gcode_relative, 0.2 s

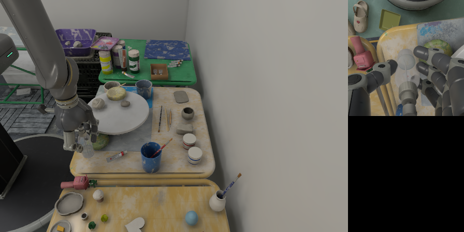R 417 -114 673, 0 0 -100, 18 98 0, 32, tips 0 -27 176, 30 21 176, 0 29 179, -30 20 177. Camera 685 -603 1254, 7 73 -68, 100 -4 6

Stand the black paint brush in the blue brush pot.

G91 G1 X-7.8 Y3.3 Z-7.8 A0.0 B0.0 C0.0 S17.2
